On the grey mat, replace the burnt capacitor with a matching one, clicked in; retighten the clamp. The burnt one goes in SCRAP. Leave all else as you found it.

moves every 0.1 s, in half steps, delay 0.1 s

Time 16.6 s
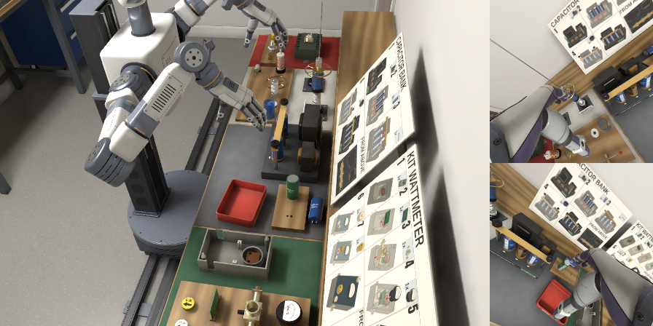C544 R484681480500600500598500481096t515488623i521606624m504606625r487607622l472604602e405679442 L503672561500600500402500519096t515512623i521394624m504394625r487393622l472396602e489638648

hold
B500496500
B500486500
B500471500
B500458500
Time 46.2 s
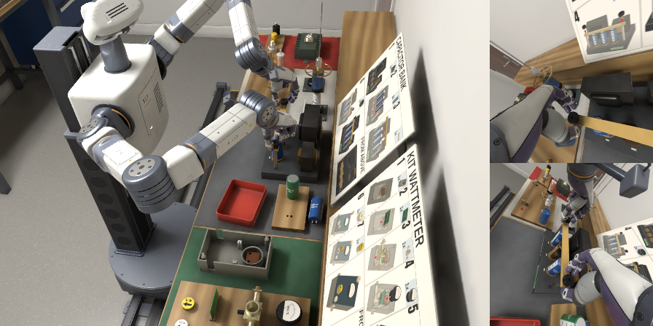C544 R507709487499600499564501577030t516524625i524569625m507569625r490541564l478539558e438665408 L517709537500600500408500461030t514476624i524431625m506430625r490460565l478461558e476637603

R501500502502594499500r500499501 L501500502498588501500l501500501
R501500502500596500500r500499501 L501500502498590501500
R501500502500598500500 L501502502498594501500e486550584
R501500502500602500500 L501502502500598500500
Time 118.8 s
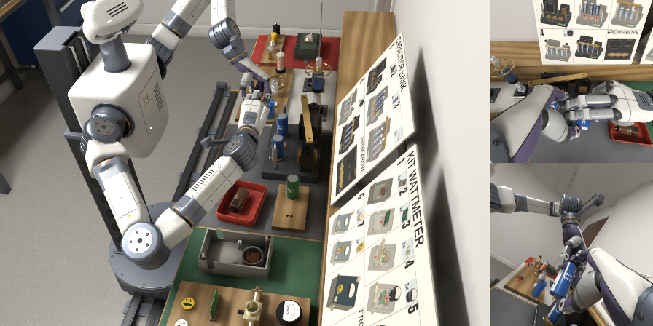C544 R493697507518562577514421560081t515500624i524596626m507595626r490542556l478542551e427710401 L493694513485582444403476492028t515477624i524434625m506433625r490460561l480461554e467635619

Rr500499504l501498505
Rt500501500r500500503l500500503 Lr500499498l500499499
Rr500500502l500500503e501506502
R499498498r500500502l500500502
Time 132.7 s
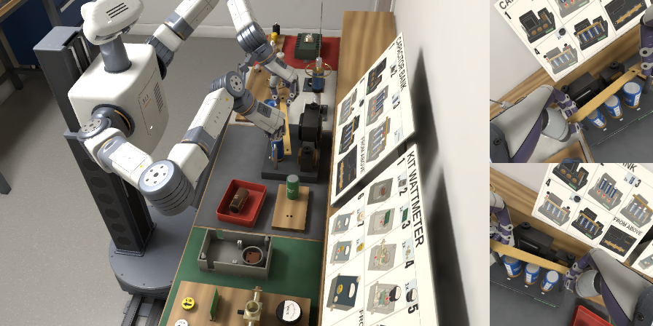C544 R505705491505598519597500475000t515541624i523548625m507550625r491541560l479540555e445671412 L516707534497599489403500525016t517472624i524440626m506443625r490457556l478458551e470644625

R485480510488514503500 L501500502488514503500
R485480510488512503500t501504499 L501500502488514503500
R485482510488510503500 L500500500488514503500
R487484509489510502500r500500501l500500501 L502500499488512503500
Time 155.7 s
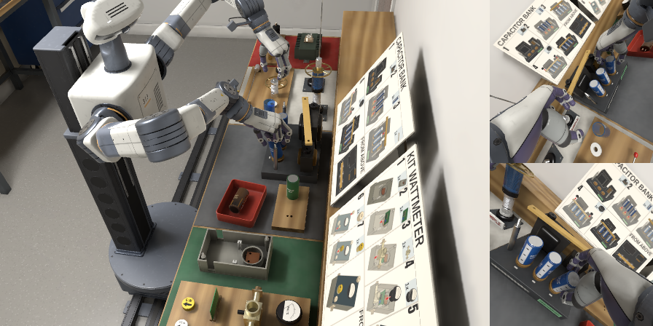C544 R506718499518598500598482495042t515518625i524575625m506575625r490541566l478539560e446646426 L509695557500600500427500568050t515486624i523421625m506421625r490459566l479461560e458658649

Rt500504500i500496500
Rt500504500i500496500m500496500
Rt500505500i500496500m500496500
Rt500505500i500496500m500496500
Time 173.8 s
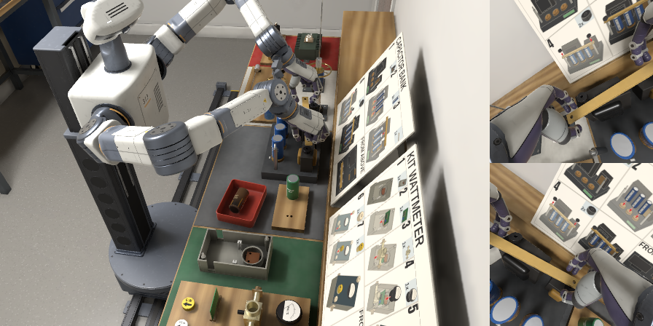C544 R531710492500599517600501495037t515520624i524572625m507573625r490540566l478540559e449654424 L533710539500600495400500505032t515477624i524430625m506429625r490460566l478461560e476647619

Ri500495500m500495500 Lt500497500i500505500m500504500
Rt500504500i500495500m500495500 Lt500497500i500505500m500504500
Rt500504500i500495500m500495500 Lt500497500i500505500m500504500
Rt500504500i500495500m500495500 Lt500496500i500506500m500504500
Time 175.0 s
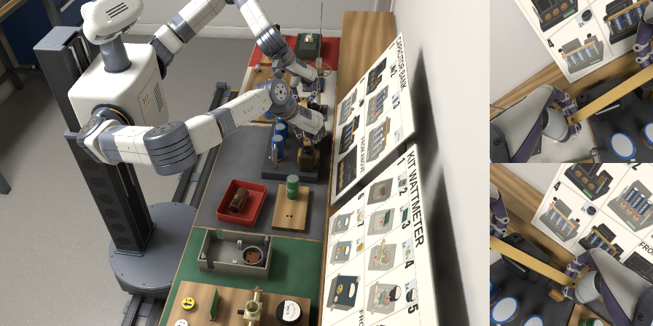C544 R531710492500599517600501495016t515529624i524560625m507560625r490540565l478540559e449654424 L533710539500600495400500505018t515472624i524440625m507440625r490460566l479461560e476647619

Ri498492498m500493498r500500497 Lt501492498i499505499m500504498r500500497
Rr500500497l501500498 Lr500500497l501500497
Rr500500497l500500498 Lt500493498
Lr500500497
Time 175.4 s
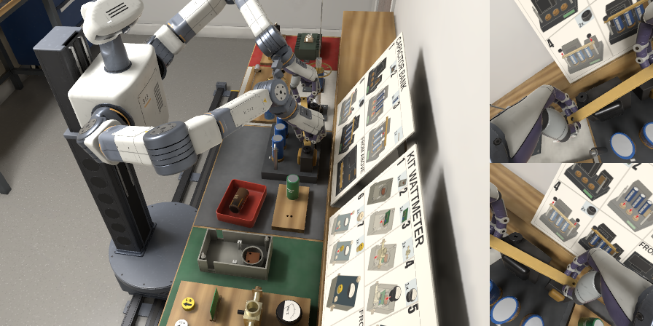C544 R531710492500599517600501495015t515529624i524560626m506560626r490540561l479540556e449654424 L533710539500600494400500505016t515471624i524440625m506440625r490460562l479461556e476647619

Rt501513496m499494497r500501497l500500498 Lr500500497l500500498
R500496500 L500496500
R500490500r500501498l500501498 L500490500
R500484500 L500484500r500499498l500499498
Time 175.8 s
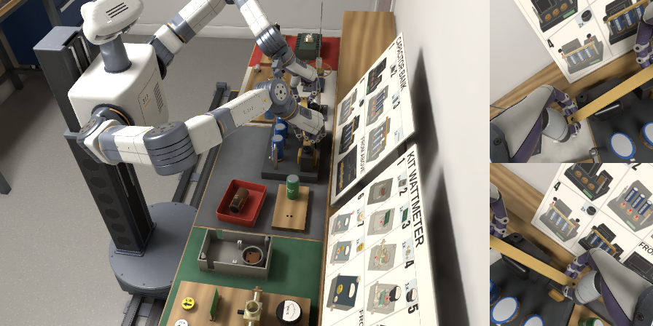C544 R531710492500599517600501495015t515529624i523559626m506559625r490541558l479540553e449654424 L533710539500600495400500505016t515471624i523440625m507440625r490460559l479461553e476647619

R500478500i499493498r499501498l500501498e495486503 L500478500
R500474500 L500474500
R500476500 L500476500r499499499l500499499
R500484500r500502499 L500482500
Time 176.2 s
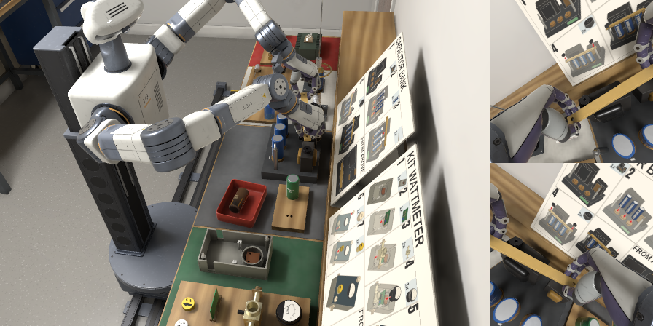C544 R531705492500599517600500495015t515529624i523559626m506559625r490541556l478542551e448652424 L533705539500600494400500505016t515471624i523440625m507440625r490459557l479460551e476646619

R500492500
Lr500498499l500499500
hold
hold
R484498498500502500500 L489500498500502500500
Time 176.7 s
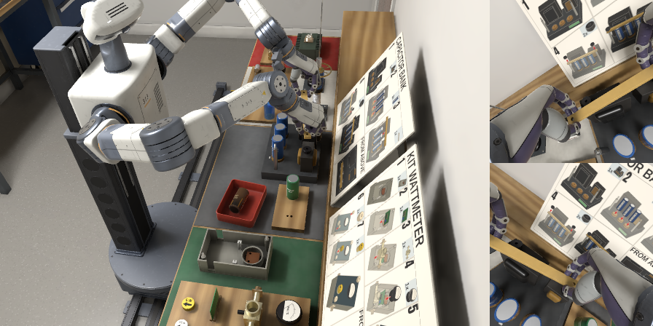C544 R531704492500599517600501495015t515529624i524559626m506559625r490543556l478542551e448651425 L533703539500600494400500505016t515471624i523440625m507440625r490457556l478458551e475645619

R467500498500506500500 L477500498500506500500
R447498496499510498500 L463498495500510500500e487492513
R435500495499512498500 L453498495499512498500e484490513
R427498495499512498500 L448500494499512498500
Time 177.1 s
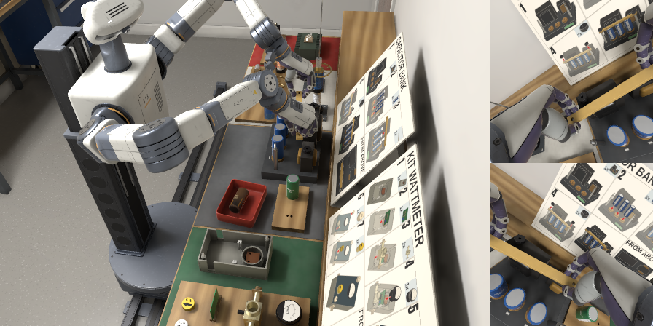C544 R524704491502599517600500490015t515529624i524559626m506559625r490543556l478542551e445650422 L528703538499600494400500510016t515471624i523440625m507440625r490457556l478458551e474645621

R426502496500512500500e462480479 L448502494500512500500
R438506497500510500500e468482485 L458506494500512500500
R456512498500508500500 L468510495500510500500
R476516499 L483516497
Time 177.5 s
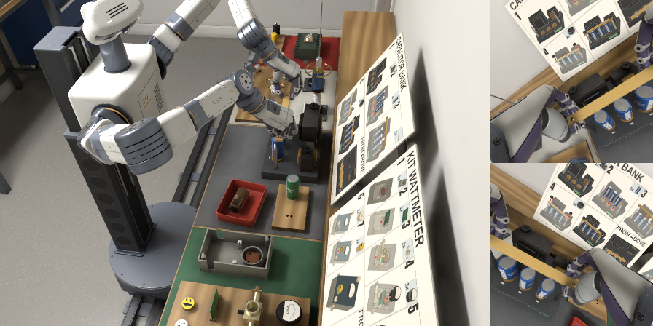C544 R510704490504599517598499482015t515529624i524559626m506559625r490543556l478542551e438646418 L518704537500600494402501518016t515471624i523440625m507440625r490457556l478458551e472644624

R490516499 L494516499
R499512498 L500512500
R502504499
hold
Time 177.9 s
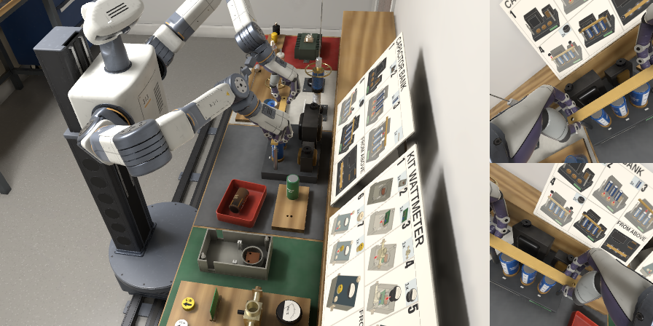C544 R508707490504599516598499481015t515529624i524559626m506559625r490543556l478542551e437646417 L517707536500600494402501519016t515471624i523440625m507440625r490457556l478458551e472645624

hold
hold
R500502500 L500502500
R500504500
L500504500
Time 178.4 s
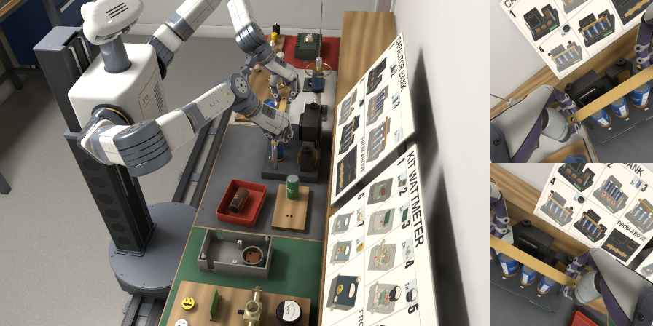C544 R508707490504599516598499481015t515529624i524559626m506559625r490543556l478542551e437646417 L517707536500600494402501519016t515471624i523440625m507440625r490457556l478458551e472645624

R500502500
R500504500 L500504500502500499500
hold
R500504500 L500504500
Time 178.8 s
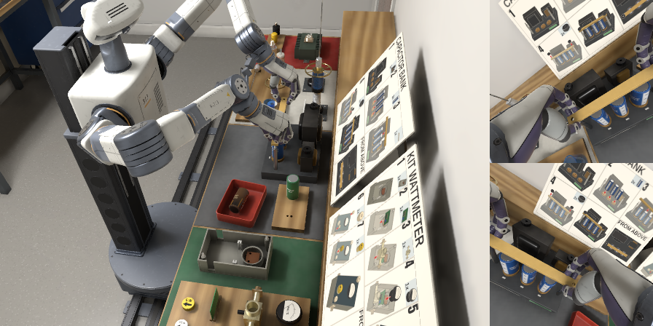C544 R508708490504599516598499481015t515529624i524559626m506559625r490543556l478542551e437647417 L517708536500600495402501519016t515471624i523440625m507440625r490457556l478458551e472645624

R500506500t500513497i499493497 L500506500
R500508500 L500508500
R500508500 L500506500
L500504500
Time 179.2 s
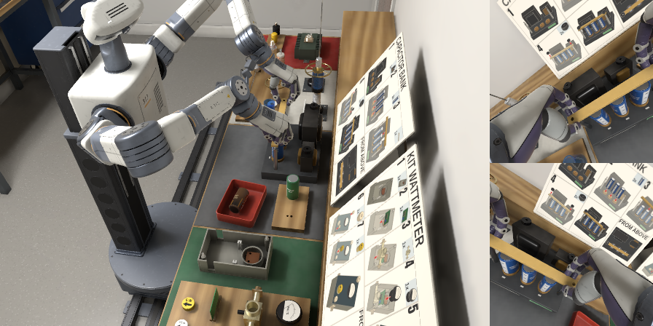C544 R508709490504599516598499481015t515529624i524559625m506559625r490543556l478542551e437647417 L517709536500600495402501519016t515471624i523440625m507440625r490457556l478458551e472645624

L500504500
R498502501
hold
hold
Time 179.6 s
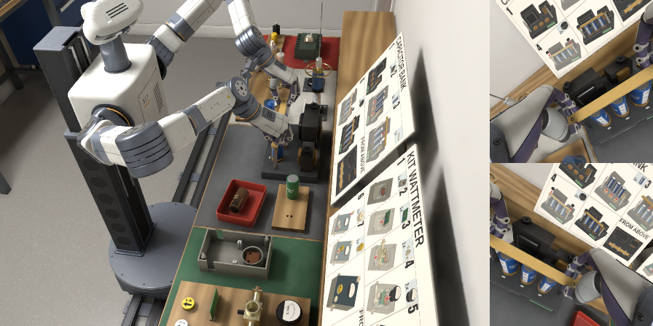C544 R508710490504599516598499481015t515529624i524559625m506559625r490543556l478542551e438647417 L517709536500600495402501519016t515471624i523440625m507440625r490457556l478458551e473646624

hold
R500504500 L498504501t502492499i500504499m499504499
R500508500 L498508501
R500510500 L500512500
R500510500 L500512500
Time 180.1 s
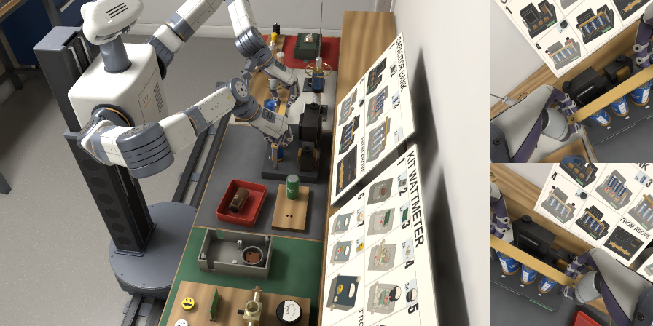C544 R508711490504599516598499481015t515529624i524559625m506559625r490543556l478542551e438648417 L517710536500600495402501519016t516471625i524440626m506440625r490457556l478458551e473646624

R500510500 L500510500
R500508500 L500506500
hold
hold
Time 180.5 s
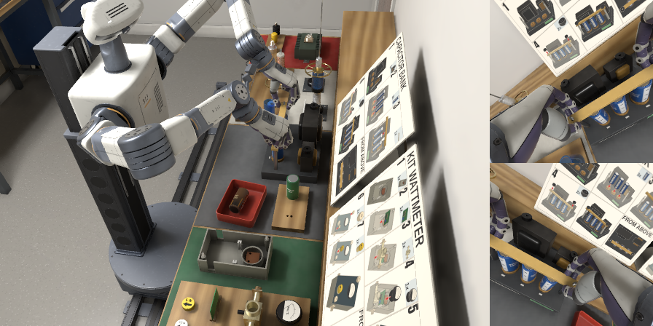C544 R508712490504599516598499481015t514529624i524559625m506559625r490543556l478542551e439649417 L517712536500600495402501519016t516471625i524440626m506440625r490457556l478458551e473647624

L500500500
R500500500
hold
Rt500507498i499496499m500497499 Lt500496499i500502499m500502499
Rt500499500i500499500m500499500 Lt500499500i500500501m500501500
Rt500498500i500502500m500502500 Lt500502500i500498500m500498500
Rt500496500i500504500m500504500 Lt500504500i500496500m500496500
Rt500491500i500513500m500513500r500499502l500499501 Lt500510500i500487499m500488500r500501502l500501501
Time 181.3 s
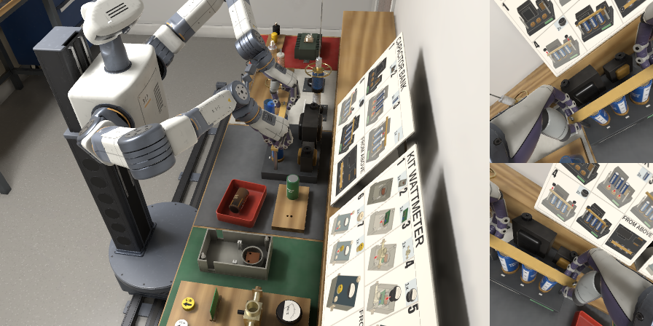C544 R508712490504599516598499481018t515527625i524560626m506560626r490543556l478542551e439649417 L517712536500600495402501519018t515472625i524439626m506439626r490457556l478458551e474647624

Rt500483500i500520500m500520500r500496503l501497503 Lt500516500i500481500m500481500r500503503l500500503
Rt501489500i500516500m500516500r500499505l501498505 Lt500511500r500501505l500501503
Rr500499504l500499503 Lr500501503l501502506
Rr500500507l500500502 Lr500500502
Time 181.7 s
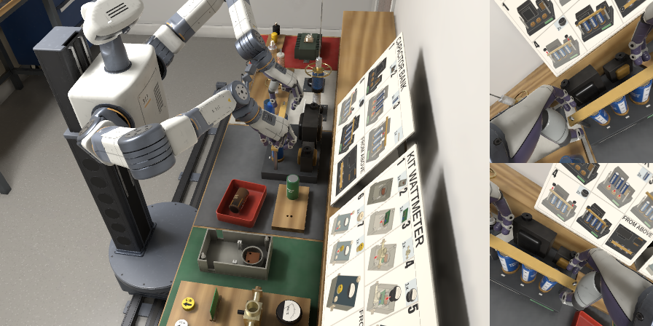C544 R508712490504599516598499481050t515513625i524578626m506578626r490540559l479539554e439649417 L517712537500600495402501519049t515486625i524422626m506422625r490459559l478459553e474647624

Rr500499505l500501503 Lr500500502l500500503
Rr500500504 Lr500500502l500500502
Rl500500503 Lr500500502
Lr500500502
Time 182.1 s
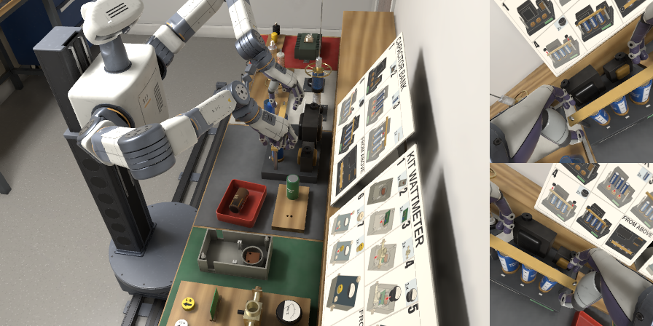C544 R508712490504599516598499481052t515513624i524580626m506580626r490540565l478540557e439649417 L517712536500600495402501519053t515487625i524419626m506419625r490459562l478460558e474647624

R500498500 L500498500r500500502
R500488500l501500501 L500484500r500500502l501500501
R500470500 L500464500r500500502
R507460500499490498500 L517452493500490500500e493474483
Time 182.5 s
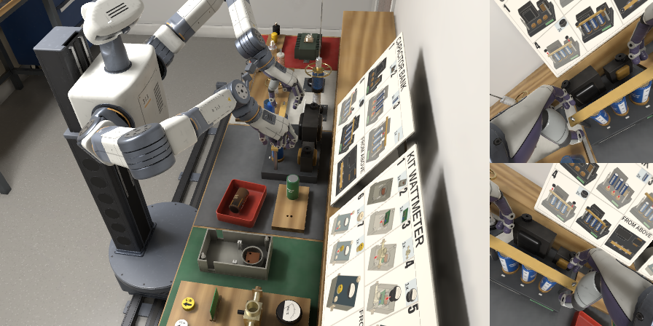C544 R508711490504599516598499481052t515513624i524580626m506580626r490540566l479539559e438649417 L517710536500600495402501519053t515487625i524419626m506419625r490459565l479461559e473647624

R521460498496470498500 L548454483503472501500r500501501e506466448
R540472495492448498500 L578466470506458501500e524468412
R554488491489430498500 L599484461507448503500e535482389
R559498492488420496500 L590500465506452501500e533494394
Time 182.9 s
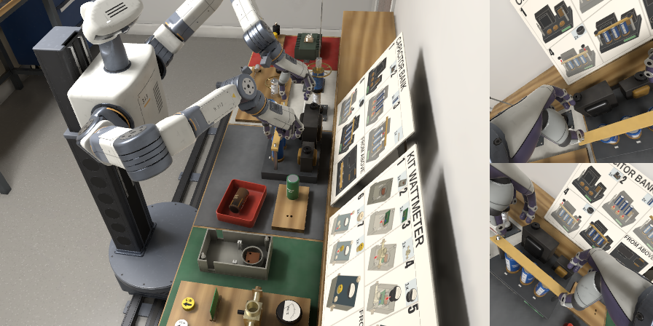C544 R513704490502599513600498506052t515513624i524580626m506580626r490540566l479539560e437649416 L528702533500600497400500499053t515487625i524419626m506419625r490460566l479461560e474641615

R559502495488416496500 L564508477504464499500e525504419
R555498497488418496500 L536506489502478499500e514504452
R552498499488420496500 L515504497
R544508497489432495500 L504502499
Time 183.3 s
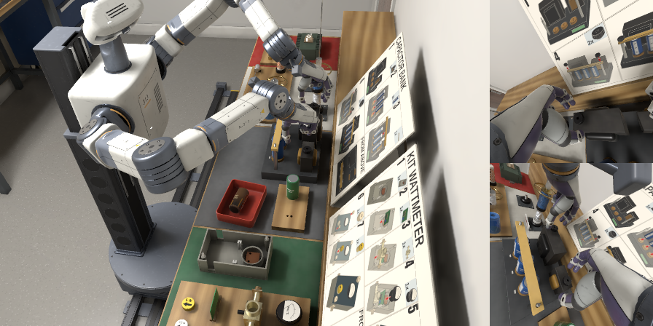C544 R525704488498600505581499559052t515513624i524580626m506580626r490540566l479539560e444658416 L539703528500600499403500476053t515487625i524419626m506419625r490460566l479461560e480641599

R532528498492450496500
R518538498495470496500
R508538497
R502526499
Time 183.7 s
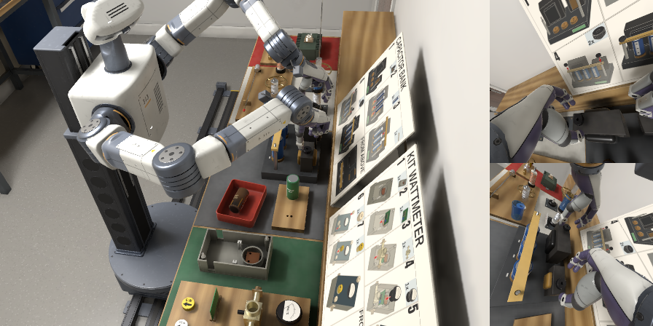C544 R530709488500600500559500581052t515513624i524580626m506580626r490540566l479539560e452667420 L540703528500600499403500476053t515487625i524419626m506419625r490460566l479461560e480641598

R500514500500500500500
hold
hold
hold
hold
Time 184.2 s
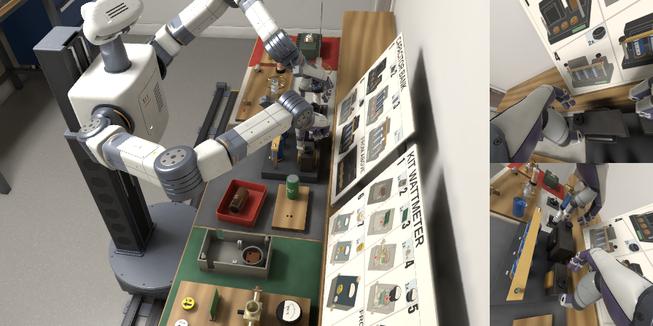C544 R531712488500600500559500581052t515513624i524580626m506580626r490540566l479539560e452669420 L539703528500600499403500476053t515487625i524419626m506419625r490460566l479461560e480641598

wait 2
R497508499t500505500i500495500m500495500e499498498 L500508500t500495500i499506500m501505500
R497518499e498500497 L499518498
R497524499t500505500i500495500m500495500 L499524498t500495500m500505500
R500524500t500504500i500494500m501495500 L499522498t500495500i500506500m500505500
R502516499t500504500i500494500m501495500 L500516500t500496500i500506500m500505500
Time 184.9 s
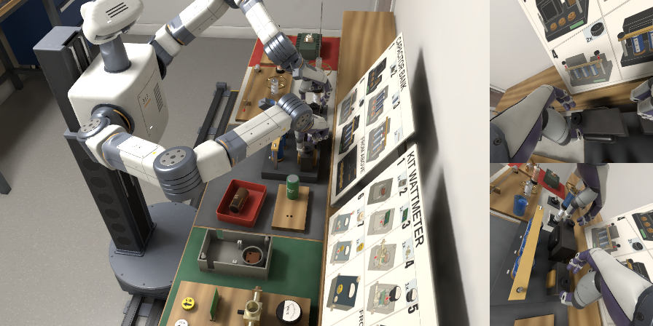C544 R530714488500600500559500581043t515517625i524576626m506576625r490540566l479539560e452669419 L539706528500600499403500476043t515483625i523425626m507424625r490460566l479461560e481642598

R500510500t500504500i500494500m500495500 L500510500t500495500i500506500m500505500
R500504500t500504500i500494500m500494500 Lt499495500i500506500m500505500
Rt499504500i500494500m500495500 L500502500t499494500i500506500m500505500
Rt499505500i500494500m500494500 Lt500494500i500506500m500505500
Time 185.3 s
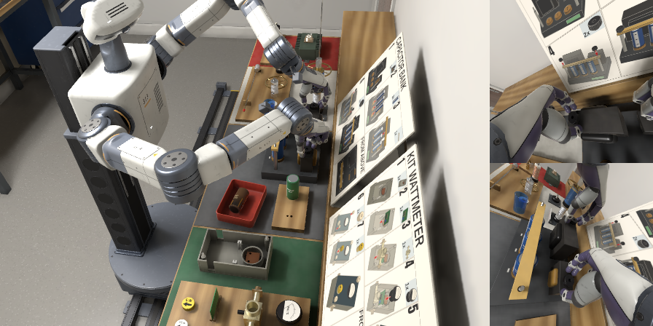C544 R530717488500600500559500581032t516522625i524568626m506569626r490540566l479539560e452671419 L539708528500600499403500476031t515477625i523432626m506430625r490460566l479461560e481643598

Rt500505500i500494500m500494500 Lt500494500i500507500m500505500
R500500500t500505500i500494500m500494500 Lt500494500i500506500m500505500
Rt500505500i500494500m500494500 Lt500494499i500507499m500505500
Rt500501500m500494500 Lt500499499i500501499m500503500
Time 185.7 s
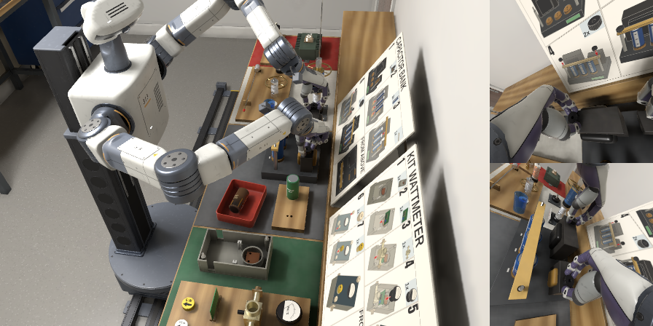C544 R530717488500600500559500581020t515527625i524561626m506562626r490540566l479539560e452671419 L539708528500600499403500476019t515471625i524439626m506436625r490460566l479461560e481643598

R500498500t500506499i499497499m500498499 L500498500501498502500t501491497i499505498m500503498r500500499l500500499
R500482500t501513496i499495497m500496497r500500498l500500498 L498484501501496502500t502484495i499507497m500505497r500500497l500500497
R499462498500498500500t502520494i499493497m499494496r500500497 L494470502500488500500t502479494i498510497m499507497
R494438499500492500500i499492497m499493496l501500497 L483472507499466498500r500500497
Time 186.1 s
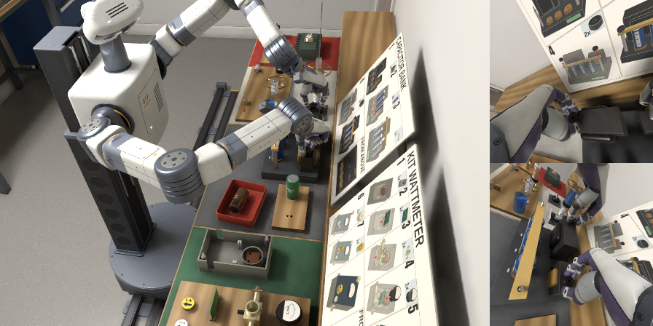C544 R530716488500600500559500581017t515527625i524559626m507560626r490540566l479539559e452670419 L539708528499600500403499475017t515470624i524440626m507437625r490460565l479461559e481642597

R486432500500478500500i498490497m499491496r500500497 L469488511500442500500i498510497m499508497r500500497l501499498
R469452501500450500500r500500497l501500498e504496507 L459498515503422501500t502483494i498511496l501499498e491480446
R454482499500422500500l500500498e511514509 L454500518501410502500t502483495r500500497l501499498e491482439
R444498499498406501500r500500497l500500498e520526516 L453500519500404500500r500500497l500500498e493488442
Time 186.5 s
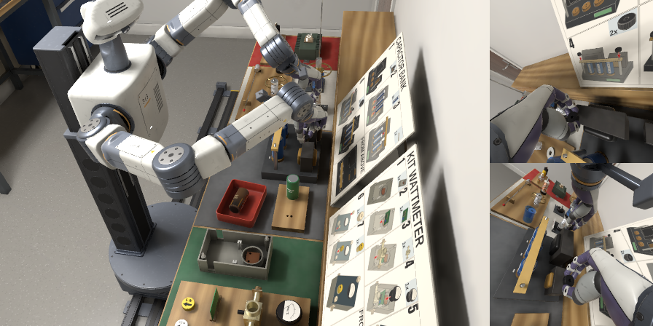C544 R527704488501600499545500589016t515529624i524559626m506560625r490540562l479539556e452668420 L534704530500600499418499443016t515469624i524440626m506437625r490460561l479460556e480639591

R442500500499402503500e524526522 L451502520501402502500e500498450
R442502500499402503500r500501497l500501498e527518530 L451500520501404502500r500499497l500500498e503504457
R445502500501406502500e525512531 L453500519501408502500e504508469
R451502499501418502500e523508531 L459502518501420502500e504508481
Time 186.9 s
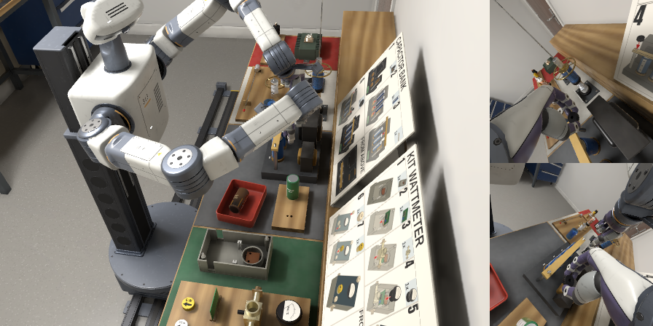C544 R516704487501600500481501598016t515529624i524559626m506560625r490540559l479540554e456672424 L524704534501600499470499405016t515469624i524440626m506438625r490460558l479460553e479637582

R460502500499432503500r499501498l500501498 L467502515501434502500r499499499l500499498
R472508501498454501500 L479506509501456502500
R484512501498474501500 L489512505501474502500
Lr500498499
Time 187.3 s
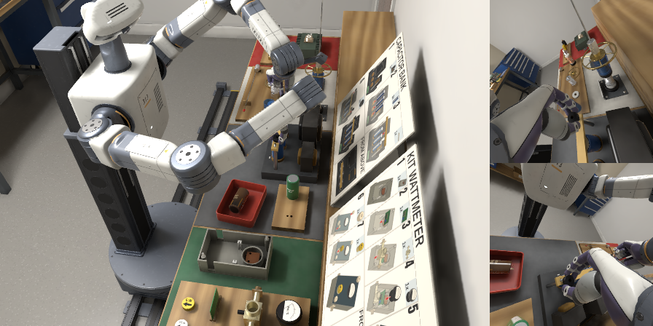C544 R508704487501600500438500578016t515529624i524559626m506560625r490542557l478541552e460674429 L517704537501600500516499401016t515469625i524440626m506438625r490459557l478459551e480639579

Rm500492497r500502499 L497504499
R500500500500500500500 L498500501500500500500
R500500500
hold
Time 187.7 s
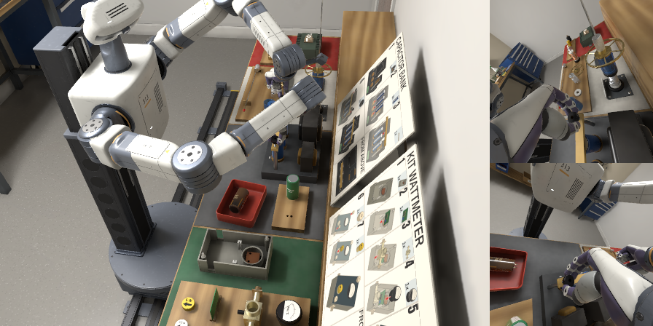C544 R507705487501600500434500575016t515529624i524559626m506560625r490543556l478541551e460674429 L517706537500600500520500402016t515469625i524440626m506438625r490457556l478459551e480640579

hold
R499504498 L503502501
R497504499 L503504501
R497504499 L503504501
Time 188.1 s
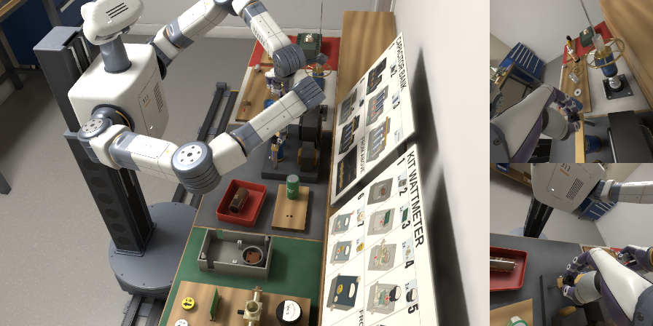C544 R507706487501600500434500575016t515529624i524559626m506560625r490543556l478541551e460674429 L517706537500600500520500402016t515469625i524440626m506438625r490457556l478459551e480640579

hold
R500504500 L500502500
R500504500 L500504500
R500504500 L500506500
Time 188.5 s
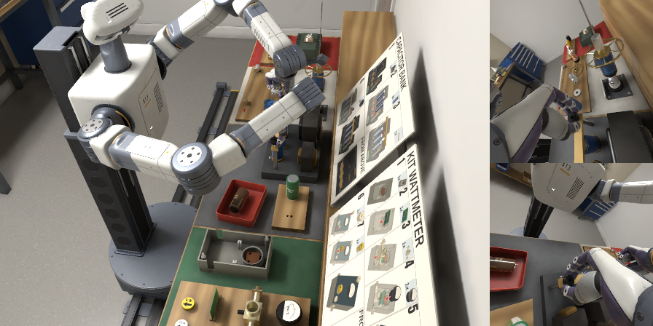C544 R507707487501600500434500575016t515529624i524559626m506560625r490543556l478541551e460675428 L517706537500600500520500402016t515469625i524440626m506438625r490457556l478459551e480640579

R500504500 L500506500
R500506500 L500506500
R500508500 L500506500
R500508500 L500506500
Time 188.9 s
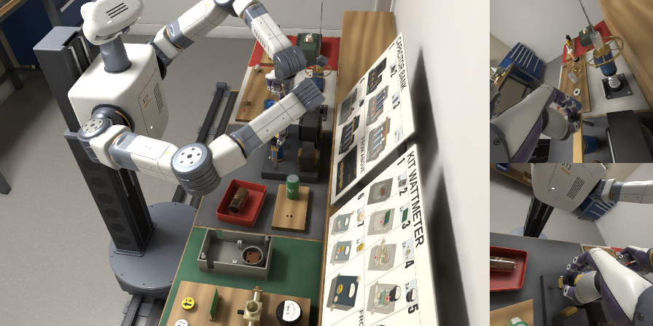C544 R507707487501600500434500575016t515529624i524559626m506560625r490543556l478541551e460675428 L517707537500600500520500402016t515469625i524440626m506438625r490457556l478459551e481640579

R500506500 L502506499
hold
R499502498
hold
hold
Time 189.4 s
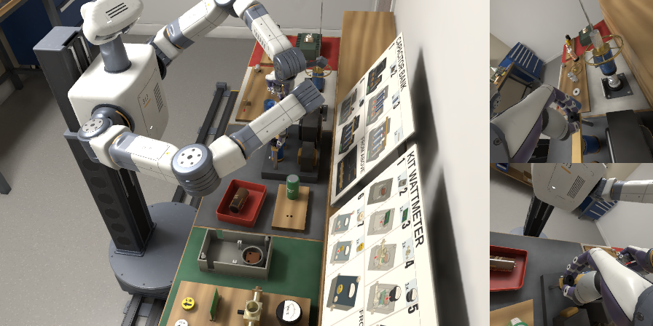C544 R506708487501600500434500575016t515529624i524559626m506560625r490543556l478541551e460676428 L517708537500600500520500402016t515469624i524440625m506438625r490457556l478459551e481641579

R503502501500512500500 L499500498500512500500
R504502499500528500500 L496500498500528500500
R504502499500562500500e465492454 L496500498500560500500
R504502499500594500500 L496502498500590500500
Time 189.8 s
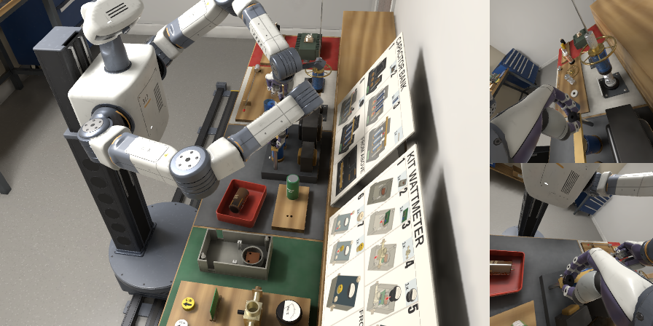C544 R507708488500600500444500583016t515529624i524559626m506560625r490543556l478541551e459676427 L517708537500600500508500400016t516469625i524440626m506438625r490457556l478459551e480640580

R503502498500614500500 L498500497500608500500t500482494e482474557
R503502498501616497500 L499502498500612500500
R502502499501614497500e429464444 L499502498500612500500
R502502499502612499500e436446461 L497502499500608500500e483500590
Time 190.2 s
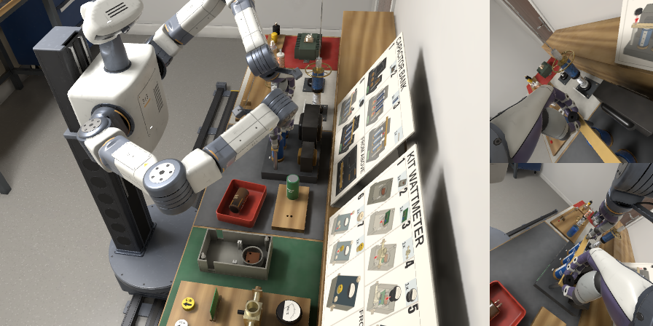C544 R507708488500600499516501599016t515529624i524559626m506560625r490543556l478541551e447673413 L517708537500600499440500420015t516469624i524440626m506438625r490457556l478459551e478636590

R502502499502606499500 L498500501500602500500
R501502497502598499500e462434496 L500500500500596500500
R501502497501594497500 L500502500500592500500t499483494i498512496
R501502497499592498500 L500502500500590500500e486536588
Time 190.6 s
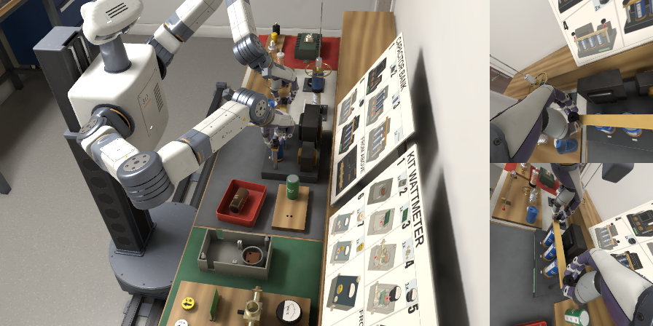C544 R507708488499600500577501564016t515529624i524559626m506560625r490543556l478541551e437662408 L517708537500600500403500477015t516469625i524440626m505438625r490457556l478459551e475638608

R500502500500594500500t501517495i498489496 L500502500500592500500
R500502500500598500500 L500502500500596500500
R500502500500602500500e531440566 L501502502500598500500e489556574
R499502498498600501500 L501500502500596500500
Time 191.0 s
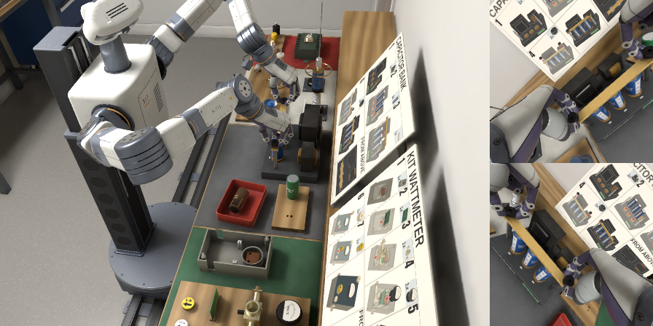C544 R507708488500600500600500503015t514529624i524559626m506561625r490543556l478541551e437650415 L516708537499600500408499540015t514470624i524441625m506438625r490457556l478459551e473647625

R499502498498598501500 L501500502497594499500
R500502500498594501500e543462587 L503500501497592499500e518582531
R500502500498596501500 L503500501498594501500e533604514
R500502500498598501500e539476592 L503502501498596501500t502481494i498509497m501506497e543610493
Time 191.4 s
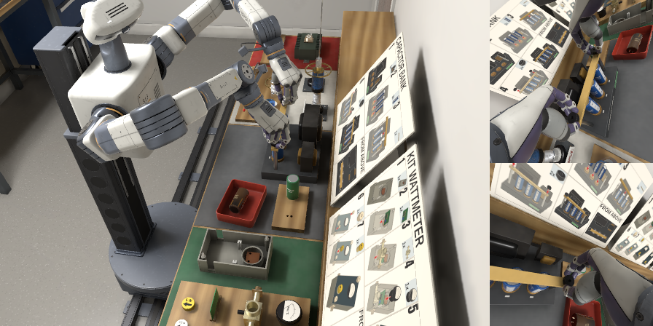C544 R507708487500600501580500440015t514529624i525559626m506561626r490543556l478541551e445641430 L516708537500600501451499587015t514471624i524441625m506439625r490457556l478459551e473659634

R500502500498606501500e538482595 L503502501498604501500
R498500501500606500500 L503500501498604501500
R498500501500574500500 L503500498498574501500
hold
